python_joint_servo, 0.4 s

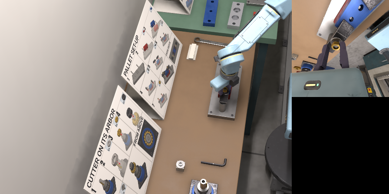R joints 14 24 57 104 -44 75 -110, 453 210 115, 0 -1 -100, -66 -75 0, 29. Torso joints 444. Base. Camera 419 1350 1617, 19 -56 -81, -97 -22 -7
arm.servo_j([0.252, 0.416, 0.989, 1.822, -0.760, 1.317, -1.914])
arm.gripper.move(0.029)
torso.move(0.444)
base.move(0.000, 0.000, 0.000)

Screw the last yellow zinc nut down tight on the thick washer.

arm.servo_j([0.144, 0.366, 0.844, 1.821, -0.674, 1.284, -1.237])
arm.gripper.move(0.000)
